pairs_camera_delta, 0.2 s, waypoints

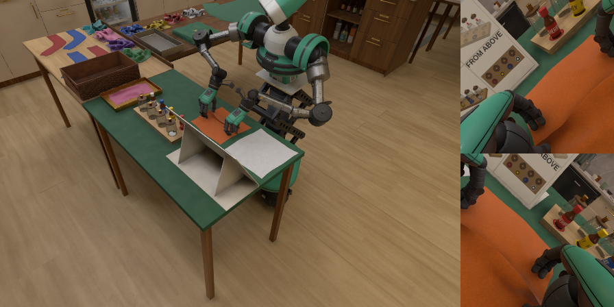R -115 -219 1612, -2 72 69, -63 52 -57, 46, tips 15 14 124, 24 76 125, 7 75 125, -10 41 66, -22 39 60. L 10 -114 1504, -2 72 69, 84 -37 41, 26, tips 14 -24 125, 24 -64 126, 6 -64 125, -10 -40 66, -22 -39 59. Base. Camera 1792, 2 -72 -69

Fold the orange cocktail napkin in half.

R: position x=-5 y=+6 z=-1 rotation rx=+0.1 ry=-0.1 rz=-0.7 grip=+3 thumb thumb_x=+0 thumb_y=+0 thumb_z=+0 index index_x=+0 index_y=+1 index_z=+0 middle middle_x=+0 middle_y=+5 middle_z=+1 ring ring_x=+0 ring_y=+0 ring_z=+0 little little_x=+0 little_y=+0 little_z=+0 | L: position x=-1 y=+3 z=+2 rotation rx=+0.0 ry=+0.2 rz=-0.2 grip=-26 thumb thumb_x=+2 thumb_y=-19 thumb_z=-4 index index_x=-1 index_y=+8 index_z=-2 middle middle_x=+0 middle_y=+7 middle_z=-2 ring ring_x=+0 ring_y=+0 ring_z=-5 little little_x=+1 little_y=+0 little_z=-3 | base forward=+0 left=+0 turn_left=+0.1
